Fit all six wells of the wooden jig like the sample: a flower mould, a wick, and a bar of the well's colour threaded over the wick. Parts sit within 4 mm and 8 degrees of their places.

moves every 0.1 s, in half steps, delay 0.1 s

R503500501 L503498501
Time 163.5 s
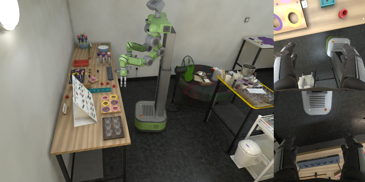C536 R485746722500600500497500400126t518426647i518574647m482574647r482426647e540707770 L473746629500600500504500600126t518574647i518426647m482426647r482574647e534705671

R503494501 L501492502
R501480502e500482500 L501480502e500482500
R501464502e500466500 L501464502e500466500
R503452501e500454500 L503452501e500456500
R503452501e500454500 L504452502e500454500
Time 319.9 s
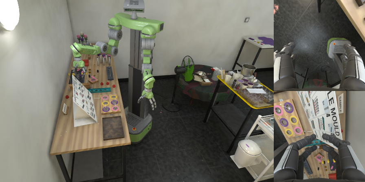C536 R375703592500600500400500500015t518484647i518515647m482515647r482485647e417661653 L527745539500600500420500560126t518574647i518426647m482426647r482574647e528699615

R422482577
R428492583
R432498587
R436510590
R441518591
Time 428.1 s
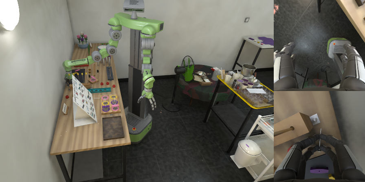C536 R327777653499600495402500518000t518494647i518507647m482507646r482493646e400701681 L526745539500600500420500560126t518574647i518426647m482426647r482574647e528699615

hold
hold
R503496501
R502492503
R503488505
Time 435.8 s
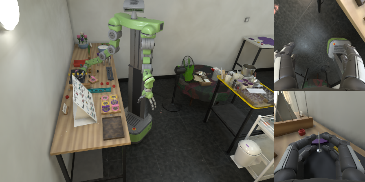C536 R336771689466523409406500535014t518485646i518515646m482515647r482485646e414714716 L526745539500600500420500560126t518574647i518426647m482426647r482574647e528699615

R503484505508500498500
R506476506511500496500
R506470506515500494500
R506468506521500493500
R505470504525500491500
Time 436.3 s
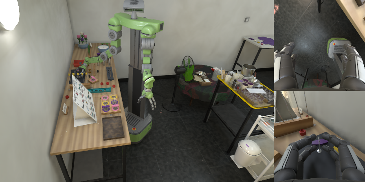C536 R337765691467537413406500535014t518485646i518515646m482515647r482485646e420713712 L526745539500600500420500560126t518574647i518426647m482426647r482574647e528699615

R503474505526500490500
R502478503528500489500
R502482503531500489500
R502484503531500489500
R501482502530498488500
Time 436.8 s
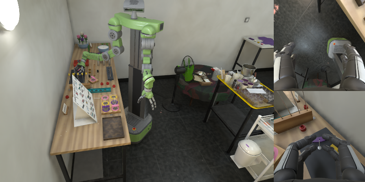C536 R337761692472562427406500535014t518485646i518515646m482515647r482485646e425710708 L526745539500600500420500560126t518574647i518426647m482426647r482574647e528699615

R501482502530498488500
R503484501530500488500
R503484501531500489500
R503484501531500489500
R501482502530500488500
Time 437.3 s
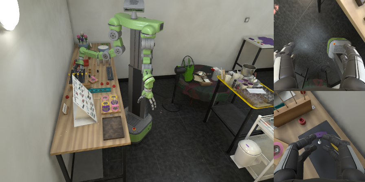C536 R338757692480583448406500535014t518485646i518515646m482515647r482485646e424706704 L526745539500600500420500560126t518574647i518426647m482426647r482574647e528699615

R502484503532500487500
R501486502530500488500
R500488500531500489500
R502492499531500489500
R502494499528500489500
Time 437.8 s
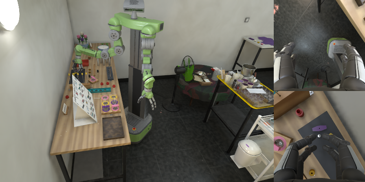C536 R338755693490596474406500535014t518485646i518515646m482516647r482485646e420702700 L526745539500600500420500560126t518574647i518426647m482426647r482574647e528699615

R502496499526500490500
R499496498525500491500
R499498498521500493500
R502500499517500493500
R503498501513500495500
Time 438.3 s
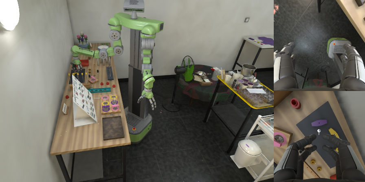C536 R338754693498600495406500535014t518485646i518515646m482516647r482485646e416699697 L526745539500600500420500560126t518574647i518426647m482426647r482574647e528699615

R503498501510500497500
R502498499508500498500
hold
hold
Re493528500
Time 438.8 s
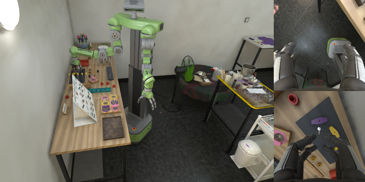C536 R338754693500600501406500535014t518485646i518515646m482516647r482485646e415699696 L526745539500600500420500560126t518574647i518426647m482426647r482574647e528699615

Re493528500
hold
R501500502
R501508502
R503518501
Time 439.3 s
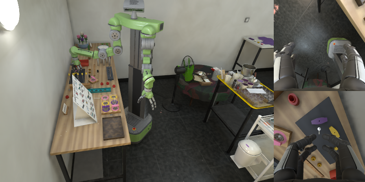C536 R338755693500600500406500535014t518485646i518515646m482516647r482485646e415700696 L526745539500600500420500560126t518574647i518426647m482426647r482574647e528699615

R503526501
R503528501
R501524502
R501518502
R501510502
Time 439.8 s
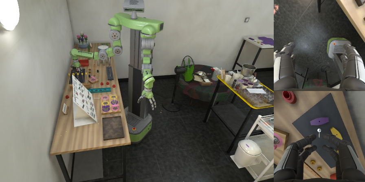C536 R338762693500600500406500535014t518485646i518515646m482516647r482485646e415702696 L526745539500600500420500560126t518574647i518426647m482426647r482574647e528699615

hold
hold
R503498501
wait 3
R504498502
hold
hold
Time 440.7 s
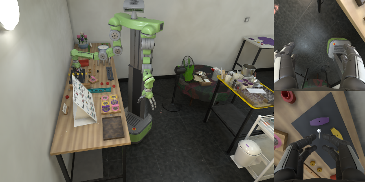C536 R338762693500600500406500535014t518485646i518515646m482516647r482485646e415703696 L526745539500600500420500560126t518574647i518426647m482426647r482574647e528699615

hold
hold
R502498503
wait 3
Rt500505500i500495500m500495500r500504500
hold
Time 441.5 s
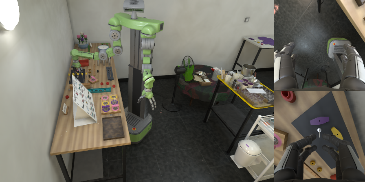C536 R338762694500600500406500535013t518486646i518515646m482515647r482485646e415703696 L526745539500600500420500560126t518574647i518426647m482426647r482574647e528699615

Rm500495500r500504500
Rt500505500i500495500m500494500r500505500
Ri500495500m500494500r500505500
Rt500505500i500495500m500494500r500505500
Rt500502500i500499500r500505500
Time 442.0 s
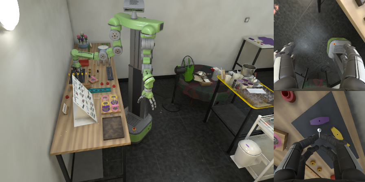C536 R338762694500600500406500535000t518493647i518508647m482507647r482492647e415703696 L526745539500600500420500560126t518574647i518426647m482426647r482574647e528699615

Ri500497499m500498499r500502499
R503500501t500501499m500498498
Ri500497498
Rr500501499
hold
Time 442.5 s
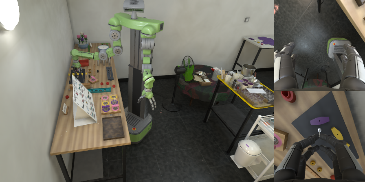C536 R338762694500600500406500535000t518493647i518508646m482506646r482492646e416703696 L526745539500600500420500560126t518574647i518426647m482426647r482574647e528699615

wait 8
Rt500501500i500499500m500499500r500501500
Rt500499500i500499500m500499500r500501500
Ri500501500m500501500r500499500
Rt500498500i500502500m500502500r500498500
Rt500498500i500503500m500503500r500497500
Rt500497500i500503500m500503500r500496500
Rt500494500i500506500m500507500r500494500
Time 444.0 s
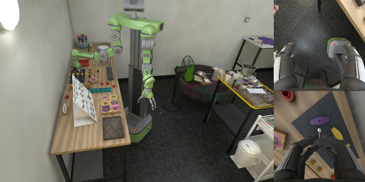C536 R338762694500600500406500535005t518490647i518511647m482509647r482489646e415703696 L526745539500600500420500560126t518574647i518426647m482426647r482574647e528699615

hold
Rm500505500
hold
hold
Rm500501500
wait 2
R500498500
Re493520500
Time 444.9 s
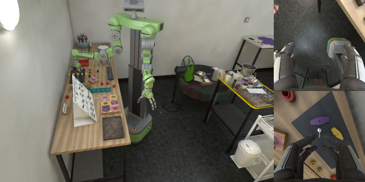C536 R338762694500600500406500535015t518485647i518516647m482515647r482485646e415703696 L526745539500600500420500560126t518574647i518426647m482426647r482574647e528699615

R500498500
hold
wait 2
R503500501
R502500499
hold
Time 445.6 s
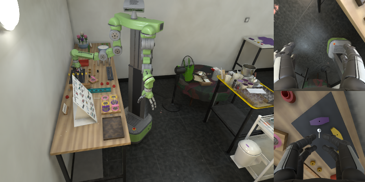C536 R338762693500600500406500535015t518485647i518516647m482516647r482485646e415704696 L526745539500600500420500560126t518574647i518426647m482426647r482574647e528699615

hold
R501500502
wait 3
Rt500506500i500495500m500495500r500505500
hold
Rt500506500i500495500m500495500
Rt500506500i500495500m500495500r500505500
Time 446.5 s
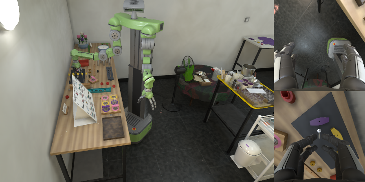C536 R338763693500600500406500535006t518490647i518512647m482512647r482488647e415704696 L526745539500600500420500560126t518574647i518426647m482426647r482574647e528699615

Rt500505500i500495500m500495500r500505500
Rt500504500i500495500m500495500r500505500
Rt500502500i500498500m500497500r500503500
Rt500503498i500497498m500499499r500501499
hold
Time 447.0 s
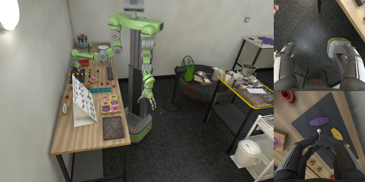C536 R338762693500600500406500535000t518494648i518509648m482507647r482493647e415704696 L526745539500600500420500560126t518574647i518426647m482426647r482574647e528699615

hold
Rt500502499m500499499
hold
hold
hold
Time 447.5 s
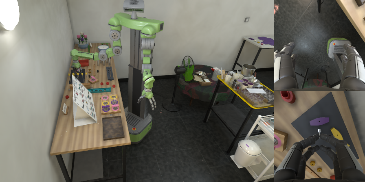C536 R338763693500600500406500535000t518494647i518509647m482507646r482493646e415704696 L526745539500600500420500560126t518574647i518426647m482426647r482574647e528699615

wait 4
Rt500501500i500498500
Rt500499500i500500501m500499500r500501500
Ri500501500m500501500r500499500
Rt500498500i500502500m500502500r500498500
Rt500498500i500503499m500503500r500497500
Rt500497500i500503500m500504500r500496500
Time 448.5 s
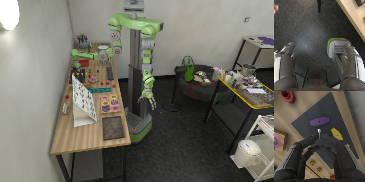C536 R338763693500600500406500535003t518492647i518511647m482508646r482492646e415704696 L526745539500600500420500560126t518574647i518426647m482426647r482574647e528699615

Rt500493499i500506499m500507500r500493500
Rt500493500i500504500
Rt500495500i500502500
hold
hold
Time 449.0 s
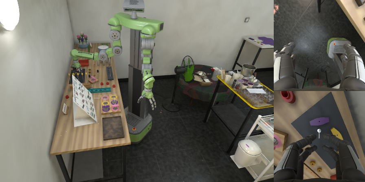C536 R338763693500600500406500535015t518484647i518515647m482516646r482484646e415704696 L526745539500600500420500560126t518574647i518426647m482426647r482574647e528699615

hold
hold
R504498502
Re497510499
hold
R501498502
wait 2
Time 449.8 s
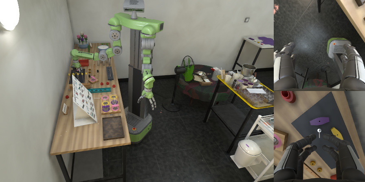C536 R338762694500600500406500535015t518484647i518515647m482516646r482484646e415705696 L526745539500600500420500560126t518574647i518426647m482426647r482574647e528699615

hold
Rt500505500i500495500m500496501r500504501
hold
Rt500505500i500495500m500496500r500504500
Rt500505500i500494500m500494500r500506500
Rt500505500i500495500m500494500r500506500
Rt500505500i500494500
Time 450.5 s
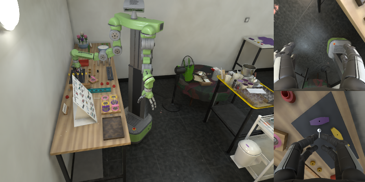C536 R338762694500600500406500535002t518491647i518509647m482510647r482490647e415705696 L526745539500600500420500560126t518574647i518426647m482426647r482574647e528699615

Rt500501499i500498499m500498499r500502499
Rt500501499i500497498m500498499r500502499
hold
Rt500502499m500499499r500501499
hold
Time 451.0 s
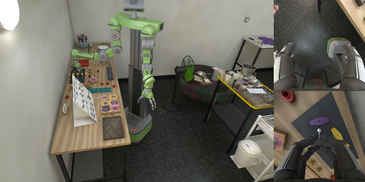C536 R338762694500600500406500535000t518492647i518508647m482507647r482493647e415705696 L526745539500600500420500560126t518574647i518426647m482426647r482574647e528699615

hold
hold
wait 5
Rt500501500i500499500
Rt500499500i500500501m500499500r500501500
Ri500501500m500501500r500499500
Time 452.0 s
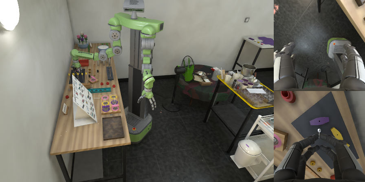C536 R338762694500600500406500535000t518492647i518508647m482507646r482493646e415705696 L526745539500600500420500560126t518574647i518426647m482426647r482574647e528699615

Rt500498500i500502500m500502500r500498500
Rt500498500i500503499m500503500r500497500
Rt500497500i500504500m500504500r500496500
Rt500494500i500506500m500506500r500494500
hold
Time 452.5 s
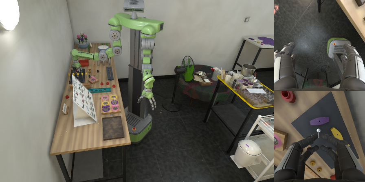C536 R338762694500600500406500535009t518488647i518512647m482511646r482489646e415705696 L526745539500600500420500560126t518574647i518426647m482426647r482574647e528699615

hold
Rm500502501r500498501
hold
hold
R504498500
R506498499
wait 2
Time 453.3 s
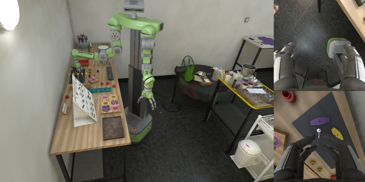C536 R339762693500600500406500535015t518484647i518516647m482515647r482485647e416705696 L526745539500600500420500560126t518574647i518426647m482426647r482574647e528699615

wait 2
Rt500503500i500496500m500496500r500504500
Rt500506500i500494500m500494500r500506500
Rr500506500
Rt500506500i500494500m500494500r500506500
Rt500506500i500494500m500494500r500506500
Rt500506500i500494500m500494500r500505500
